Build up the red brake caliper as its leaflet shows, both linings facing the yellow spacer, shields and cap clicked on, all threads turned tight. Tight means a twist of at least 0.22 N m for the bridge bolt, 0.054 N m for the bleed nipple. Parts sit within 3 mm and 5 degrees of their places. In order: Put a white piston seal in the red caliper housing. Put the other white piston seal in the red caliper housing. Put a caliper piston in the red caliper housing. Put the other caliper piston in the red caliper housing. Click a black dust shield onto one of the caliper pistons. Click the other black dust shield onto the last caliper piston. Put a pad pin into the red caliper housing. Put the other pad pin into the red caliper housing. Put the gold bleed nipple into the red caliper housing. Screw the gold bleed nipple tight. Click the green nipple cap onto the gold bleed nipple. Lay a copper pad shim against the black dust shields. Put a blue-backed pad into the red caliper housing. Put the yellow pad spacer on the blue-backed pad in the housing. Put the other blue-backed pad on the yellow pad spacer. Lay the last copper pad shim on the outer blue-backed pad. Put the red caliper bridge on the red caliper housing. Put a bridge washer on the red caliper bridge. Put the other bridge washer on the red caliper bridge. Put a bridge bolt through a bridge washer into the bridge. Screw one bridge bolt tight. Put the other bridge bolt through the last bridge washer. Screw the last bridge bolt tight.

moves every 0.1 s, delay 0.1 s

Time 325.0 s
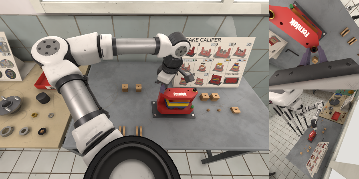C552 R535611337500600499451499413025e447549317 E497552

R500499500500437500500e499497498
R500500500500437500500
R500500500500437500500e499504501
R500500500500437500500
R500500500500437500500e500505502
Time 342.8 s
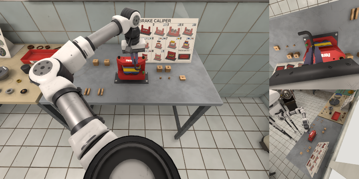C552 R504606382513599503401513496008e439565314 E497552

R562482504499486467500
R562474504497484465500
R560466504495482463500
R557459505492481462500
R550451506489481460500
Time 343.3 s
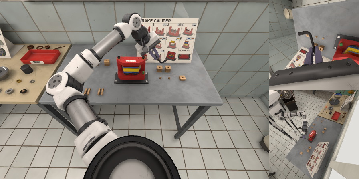C552 R534597384562578510427562472008e440582316 E497552

R542446508487480459500
R531442512484480459500
R522441514482480459500
R511442517480481459500
R501446520478482459500
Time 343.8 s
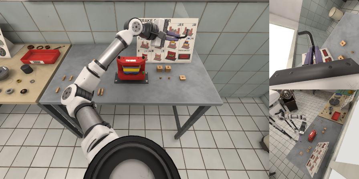C552 R554570389593526526494580440008e444597316 E497552

R491452522478483461500
R485460522479484464500
R484471518483488471500e482477493
R486482513488492480500e477462492
R490490508491495486500e476446492
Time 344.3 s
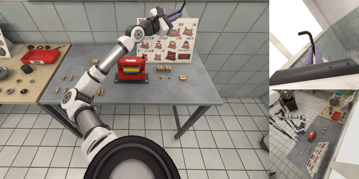C552 R551549398586484549551542425008e442598313 E497552

R490493507493496489500
R489494507493496489500
R488494510492495489500e529572505
R489494509492493488500e535575507
R479496515487490482500e558591507
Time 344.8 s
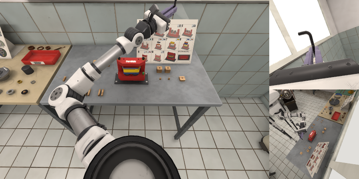C552 R545545402577472558563516424008e439596312 E497552

R467493520481488472500e576586503
R457505524475485465500e568568497
R452514525474483463500e542539493
R450521520474483463500e523523492
R451530516474483464500
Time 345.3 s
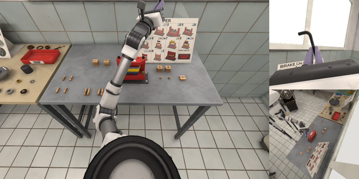C552 R530543411550467580573467441008e466629312 E497552

R454537510474483465500
R455559508470481464500
R446588504464477460500e713486461
R443629499455473455500e674499451
R447664495447470451500
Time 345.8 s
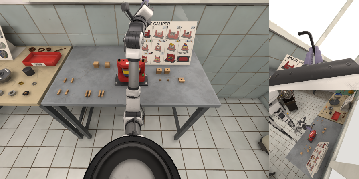C552 R510543415519471594554423465008e503637313 E497552

R457677487441467451500
R469632475447462464500e144273489
R474603467448457475500e154263506
R458671466438453479500e178284477
R426732481e205302447
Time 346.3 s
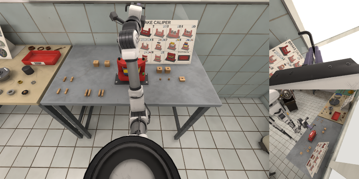C552 R509539410520482596506402481008e503633317 E497552

hold
hold
hold
hold
R346676499465454501500
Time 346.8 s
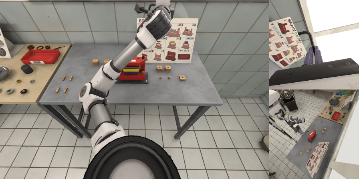C552 R529552405517512598500401512008e451598321 E497552

hold
hold
hold
hold
hold
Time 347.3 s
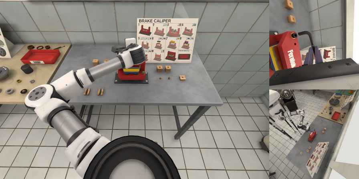C552 R490596405478541589490409540008e429582303 E497552

hold
R503498501
hold
hold
hold
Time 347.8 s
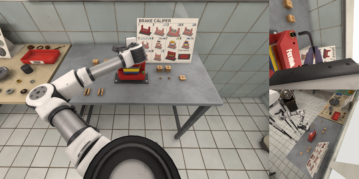C552 R491595405478541589491409540008e429582304 E497552

R502509498500510500500e491517485
R503517496500518500500e484522473
R501516497501515499500e486516476
R501508499e494507489
R502504501e500503499
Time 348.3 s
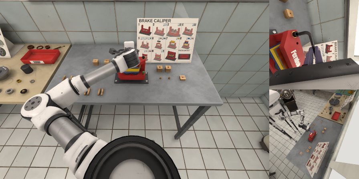C552 R492600404493541591497409541008e425587297 E497552

hold
R500502501500501500500
R499502501501502500500
R500502500504502500500e497504494
R500500499508502500500e493475494
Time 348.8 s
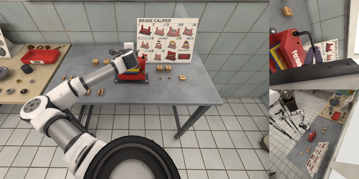C552 R492601405495540592498408540008e424588296 E497552

R500500498507501500500e491458495
hold
hold
R500501500
hold
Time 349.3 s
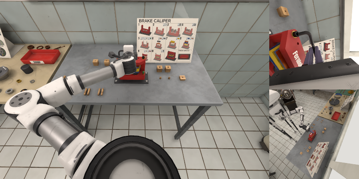C552 R492601404497532595499405532008e422578294 E497552

hold
R499499500495499499500e501498502
R499496499491498498500e504499505
R500487499491500498500e500502501
R502481498494506499500e498505496
R505480498492518500500e493510487
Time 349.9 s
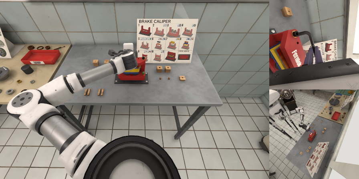C552 R492600404496541591497409541008e423579295 E497552

R508478497490529499500e492509484
R515477494491528498500e497508493
R522474491494520498500e502499504
R530473489497511500500e506487512
R534473488e507480515
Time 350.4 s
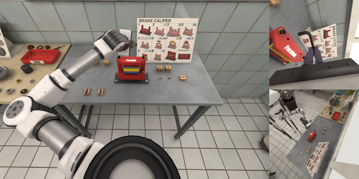C552 R498588401529553580513415551008e421581292 E497552

R532476488
R528480490
R517486494
R508494497
hold
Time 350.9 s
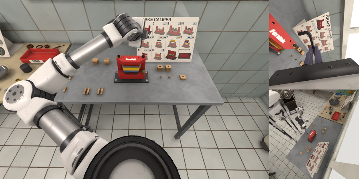C552 R512575396532554578516416552008e425571299 E497552

hold
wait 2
R499501500
R498502500
hold
hold
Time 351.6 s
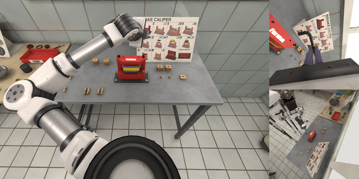C552 R512575396532554578516416552008e425571299 E497552

hold
R501500499
R504500498500502499500
R509501496501505499500e498501500
R516501493502509498500e498501497
R522502489502513497500e497501498
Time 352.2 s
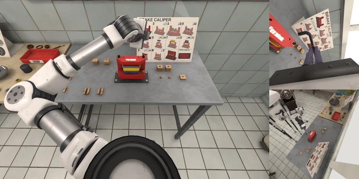C552 R515576395536553577517415550008e425572298 E497552

R529501485502517496500
R534498482503520495500
R538496478504521494500
R537492477504521493500
R535488477503520493500
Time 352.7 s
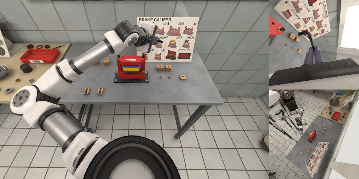C552 R531575386562545564524411539008e425577298 E497552

R531484479502518493500e497458494
R528481481502515492500e494435489
R521477484502512492500e498447491
R519476488502510490500e504472497
R514470496502506490500e504471497
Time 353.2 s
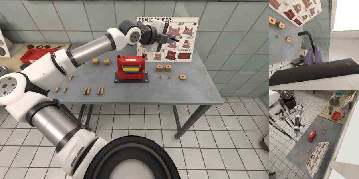C552 R545566376583533545522407529008e425563297 E497552

R509471500501502490500e505468495
R503472505501498490500e505465492
R497476513502493490500e505465489
R491480519502490491500e505469489
R487485521502488492500e505474490
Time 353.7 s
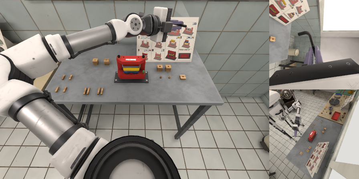C552 R548553378586517548505404526008e427546294 E497552

R483488524502485492500e504480492
R480493526503483492500
R476498527503482492500e500500499
R473502527503481493500e496512503
R472507525503482494500e493523506
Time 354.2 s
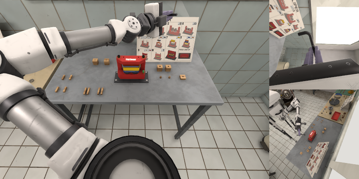C552 R538548391572503570484403520008e429538291 E497552

R476510520503484496500e493528508
R481509515503488496500e494528508
R486507510502491497500e495524506
R489505507501494498500e497518504
R493504504501495499500e498513503
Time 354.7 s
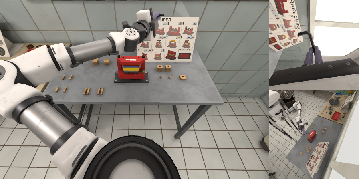C552 R528552400554495584474404511008e426551294 E497552

R496502502e500506502
Re500503501
hold
hold
R498501501499499500500
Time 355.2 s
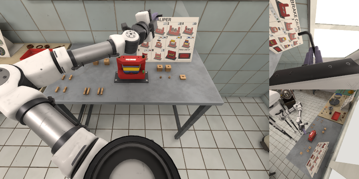C552 R526553401551494586473404510008e425554295 E497552

R485508508497492503500
R471517514495485505500
R461527515492481508500
R458535512489480510500e506478496
R459542507487481512500e502491498
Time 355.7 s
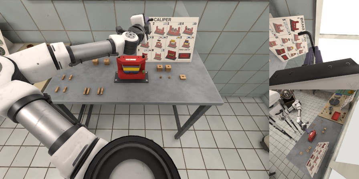C552 R517559405536503593477403512008e426547293 E497552

R462548502486483512500e499505502
R466549498485485512500e498509503
R470548494485488512500e500508504
R476541492487491511500
R481533492490493508500
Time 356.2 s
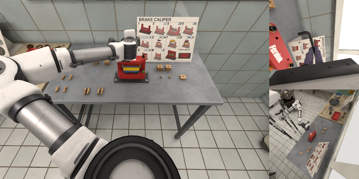C552 R498582406506530595491405530008e426547294 E497552

R488521494493495506500e501499502
R493514496496497503500e500504502
R497506499498499502500e499504501
R499502500
hold
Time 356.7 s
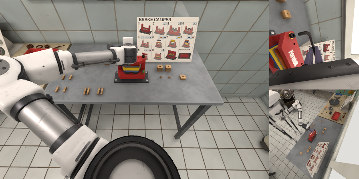C552 R492593403495540591498409540008e427548295 E497552

hold
R501509500503502500500
R501518499505503500500
R501518499
R501510500
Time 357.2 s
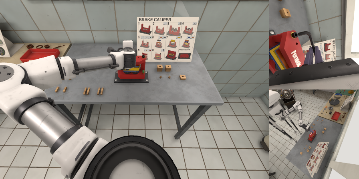C552 R492598403497537593499407537008e425553295 E497552

R500504501
R500502502500501500500
R500501502
R500501501501502500500
R500501499506503500500
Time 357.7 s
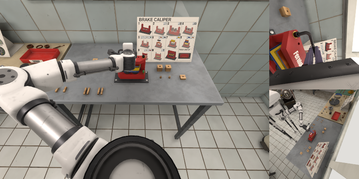C552 R492599404498536593499407536008e425556295 E497552

R500501497511503500500
R500501496514503499500
R501500496514504499500e492534491
R501501495512504499500
R501502494509504498500
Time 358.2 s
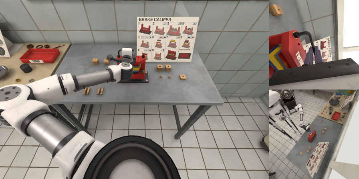C552 R492599402504517598501401517008e421568291 E497552

R501502494506505498500
R501503495504506498500
R500503495503506498500
R500503495503506498500
R500503495502506498500
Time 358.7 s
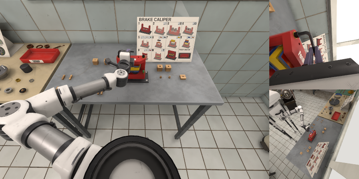C552 R492599400514506599501400506008e417578285 E497552

R500503495502506498500
R500503494503506498500
R500503493504505498500
R500503495504500498500
R500503498503494498500
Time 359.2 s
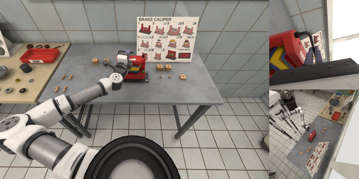C552 R492599398523498597500400497008e415587278 E497552

R500502502501491498500e507509512
R501501504500491498500
R501501502500494499500
hold
R501501498500504500500
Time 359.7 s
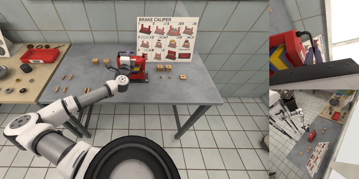C552 R492600399511495599499400495008e418592282 E497552

R500501495499509499500
R500500494499512499500e492495481
R500500494500512499500e493497482
R500500496500507500500e496499489
hold
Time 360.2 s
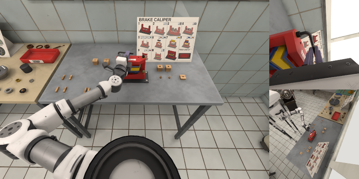C552 R492600397526494596498400495008e415591276 E497552

hold
R501499499500497499500
R501499501500493499500
R501499502500492500500
R501498503500493500500
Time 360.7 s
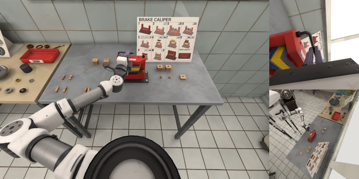C552 R492600397521495598498400495008e416591277 E497552

R501497502500495500500
R501495501500497500500
R501493500
R501491499500501500500
hold
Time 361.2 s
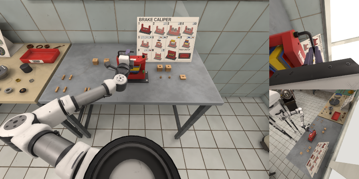C552 R492598398515495599499400495008e417590281 E497552

hold
R500500500
hold
R502499500
R511495502498498500500e504487515
R524490505495496500500
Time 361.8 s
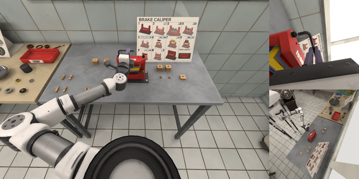C552 R492597398516495599498400495008e417589281 E497552

R541489509488490500500
R551493511480485500500e543460574
R558496510475482501500
R557497508476482501500e568468572
R550499506482487501500
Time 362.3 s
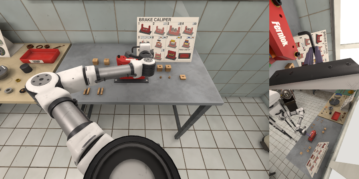C552 R515593403494524597497403524008e432573308 E497552

R537502505490492500500
R520502503496497500500
hold
hold
hold
